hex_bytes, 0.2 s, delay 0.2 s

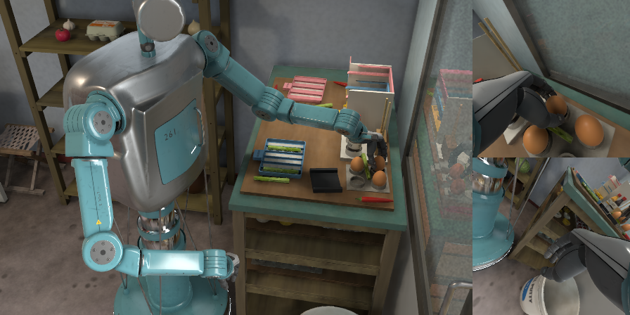R -54 1153 947, 0 100 0, 42 0 91, 19, tips 15 30 124, 24 64 125, 6 64 126. L 451 991 1311, 27 94 -21, -62 0 -79, 38, tips 15 -20 125, 24 -72 125, 7 -72 126. Base. Camera 1836, -2 59 81, 100 3 0

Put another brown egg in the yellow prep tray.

800800800800800800CC980080080080080080080080080072E8105DF7CC803899C40800800800800800800800800800800800800
